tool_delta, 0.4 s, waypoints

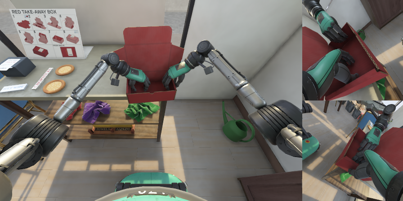R 114 422 421, -2 100 1, -100 -2 -9, 18, tips 16 39 124, 21 72 124, 4 72 124, -12 72 121, -27 73 109. L -62 449 432, 0 99 12, -99 1 -11, 40, tips 15 -19 124, 21 -74 125, 4 -75 125, -12 -75 121, -27 -77 109. Base. Head 0 45. Camera 1287, 0 79 62, 100 0 0

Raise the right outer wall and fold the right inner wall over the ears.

R486485448495501500518t499483499i500502501m500500501r499499500l500500500 L502502514501501500499t504498501i500499500m500500499l500500500 B500500500
